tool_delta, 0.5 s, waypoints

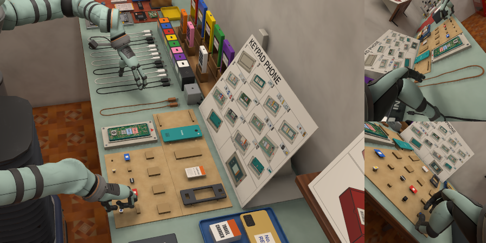R -123 903 665, 5 100 1, 97 -5 25, 6, tips 15 26 91, 15 52 92, 6 37 62. L -138 851 1142, 0 100 0, -76 0 66, 81, tips 13 10 103, 18 -89 104, 3 -90 105. Base. Camera 922, 2 67 74, 100 -4 0

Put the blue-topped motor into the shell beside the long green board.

R500500510500500500499t500500500i500500500m499500500 L500500500500500500500 B500500500
